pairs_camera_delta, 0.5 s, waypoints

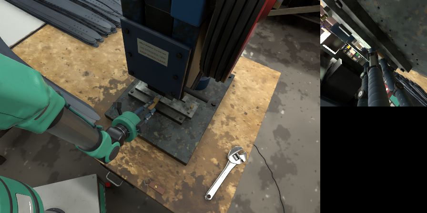R -45 1 862, 46 -44 77, -26 77 59, 28. Camera 858, 4 -51 -86

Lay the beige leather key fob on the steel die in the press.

position x=+27 y=-34 z=+29 rotation rx=-0.1 ry=+0.0 rz=+0.0 grip=-7
